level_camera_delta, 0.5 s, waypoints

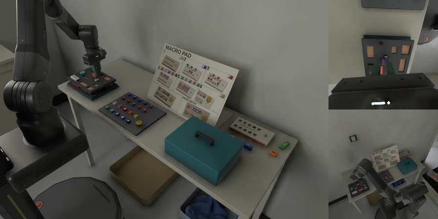R -370 654 1150, 1 100 0, -57 1 -82, 14. Base. Camera 759, -1 62 78, 100 1 0

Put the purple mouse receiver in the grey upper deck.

R491514458499514501486 B500500500
